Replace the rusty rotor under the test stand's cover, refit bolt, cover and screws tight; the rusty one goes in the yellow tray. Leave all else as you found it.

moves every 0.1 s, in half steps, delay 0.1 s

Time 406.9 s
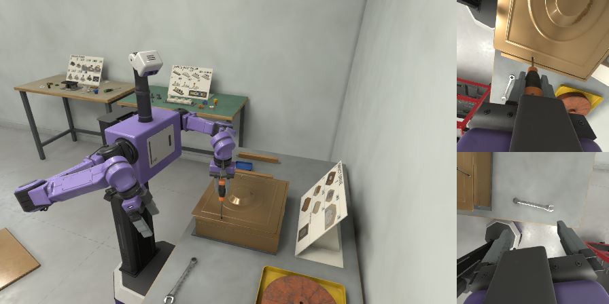C528 R442672438538593501501500400094e344654448 L498679495501600502597499476030e497648575

L503504500501612499500
L501496501500576500500
L501490501500538500500e497506497
L501486501500488500500e499492499
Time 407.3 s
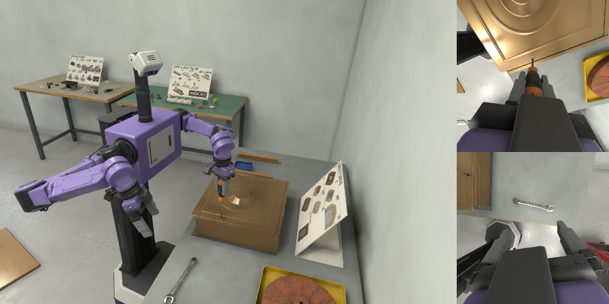C528 R442672438538593501501500400094e344654448 L498679495503600501563499423030e496652574

L500488500500446500500
L499492501500404500500
L499496501500372500500e505454509
L501496501500352500500
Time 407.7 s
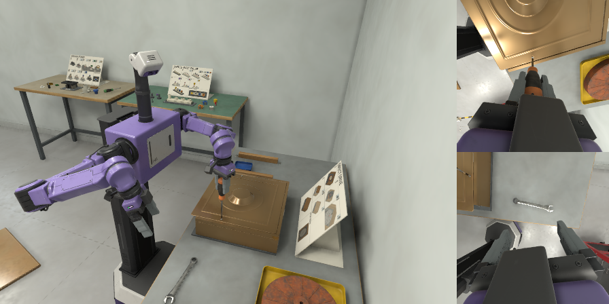C528 R442672438538593501501500400094e344654448 L498677495502600502576499435030e496650574

L500498500499344501500
L500496500497342500500e502450511
L500496500499340499500
L500496500500340500500e497456511
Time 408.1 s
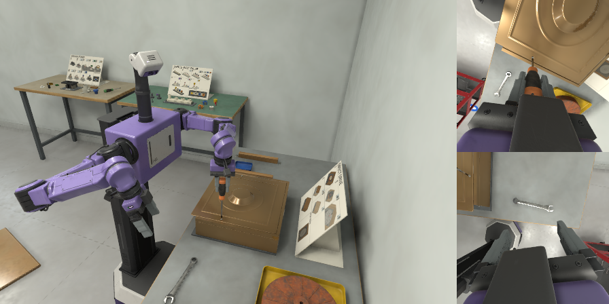C528 R442672438538593501501500400094e344654448 L498677495501600503599499511030e497641576

L500498500500340500500
L500498500499340501500
L500498500499340501500e494452514
L500498500499340501500
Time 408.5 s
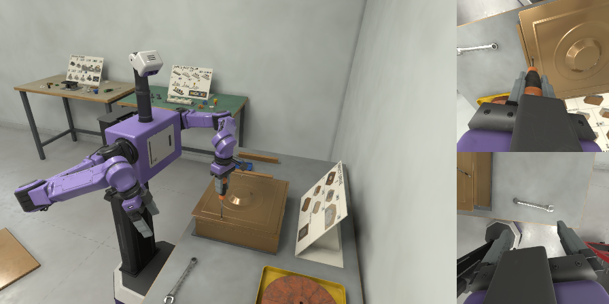C528 R442672438538593501501500400094e344654448 L498677495498600502546499589030e496632578

L500498500500342500500e488456511
L501498501500360500500
L501498501500382500500
L501498501500422500500
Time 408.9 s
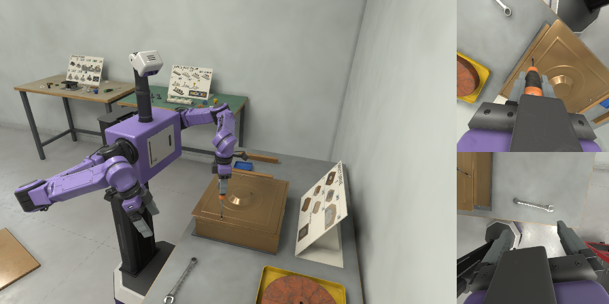C528 R442672438538593501501500400094e344654448 L498677495498600500474500597030e495626579

hold
L500498500
hold
L500498500500498500500
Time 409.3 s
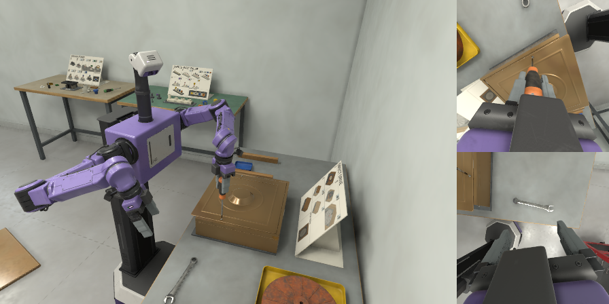C528 R442672438538593501501500400094e344654448 L498677495498600499443500582030e493623579

hold
hold
L499506501499500501500
L499512501
L499516501
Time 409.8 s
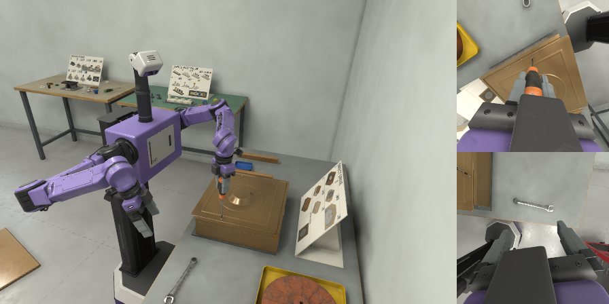C528 R442672438538593501501500400094e344654448 L498677495498600499443500582030e493623579

L501516501500504500500
L501512501500524500500e509518498
L500506500500548500500e509524498
L500504500500580500500
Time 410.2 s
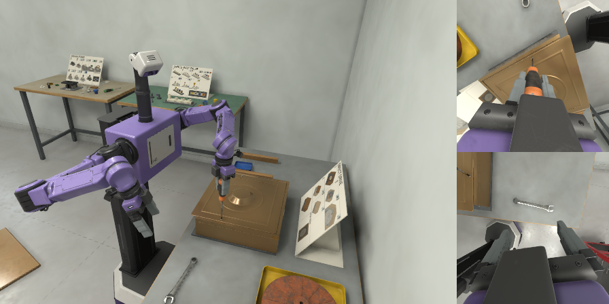C528 R442672438538593501501500400094e344654448 L498679495498600499445500584030e494624580

L501504501500604500500
L501504501500618500500e512538495
L500504503500626500500
L501504501500628500500e510544491
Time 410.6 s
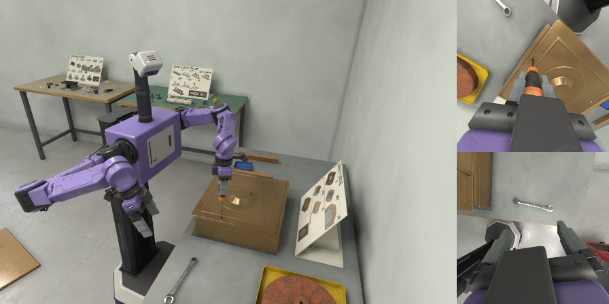C528 R442672438538593501501500400094e344654448 L498679495497600500491500600030e496629579

L501504501500626500500
L501504501500614500500
L501504501500596500500e505534493
L501504501500566500500
